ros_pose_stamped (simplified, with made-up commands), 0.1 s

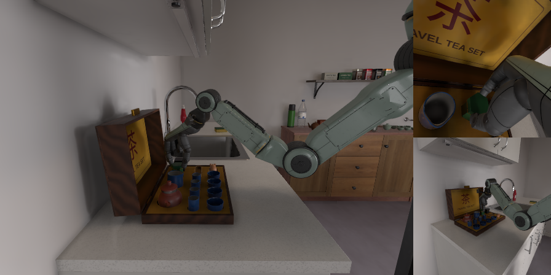R 758 -167 78, 0 4 -100, 87 -49 -2, 22, tips 19 28 148, 20 84 150, 8 55 75, -13 52 67. Base. Camera 628 582 354, 3 -97 -23, -100 -3 0
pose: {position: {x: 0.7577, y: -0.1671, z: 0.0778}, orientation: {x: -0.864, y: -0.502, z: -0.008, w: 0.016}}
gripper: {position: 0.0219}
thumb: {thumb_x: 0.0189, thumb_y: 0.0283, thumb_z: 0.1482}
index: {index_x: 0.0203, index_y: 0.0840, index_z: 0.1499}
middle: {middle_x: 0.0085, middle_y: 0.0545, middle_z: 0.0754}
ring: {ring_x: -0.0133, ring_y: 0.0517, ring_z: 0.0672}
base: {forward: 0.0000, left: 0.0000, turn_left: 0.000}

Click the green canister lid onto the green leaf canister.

pose: {position: {x: 0.7568, y: -0.1661, z: 0.0687}, orientation: {x: -0.864, y: -0.502, z: -0.009, w: 0.015}}
gripper: {position: 0.0067}
thumb: {thumb_x: 0.0219, thumb_y: 0.0583, thumb_z: 0.1392}
index: {index_x: 0.0243, index_y: 0.0540, index_z: 0.1409}
middle: {middle_x: 0.0085, middle_y: 0.0545, middle_z: 0.0753}
ring: {ring_x: -0.0133, ring_y: 0.0517, ring_z: 0.0671}
